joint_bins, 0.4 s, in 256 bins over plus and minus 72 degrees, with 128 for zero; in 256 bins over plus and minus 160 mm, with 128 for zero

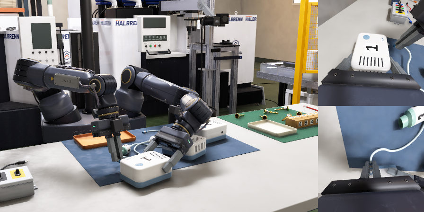R joints 4 71 54 56 -75 71 23, 674 -25 47, 28 11 -95, -36 93 0, 9. L joints 23 90 91 39 -63 64 118, 742 72 42, 30 -77 -56, -93 -37 0, 100. Torso joints 481. Camera 1726 -245 466, -92 31 -24, 32 95 0

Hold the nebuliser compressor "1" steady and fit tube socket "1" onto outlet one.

128 128 128 127 128 128 128 0 127 128 128 127 128 129 128 208 128
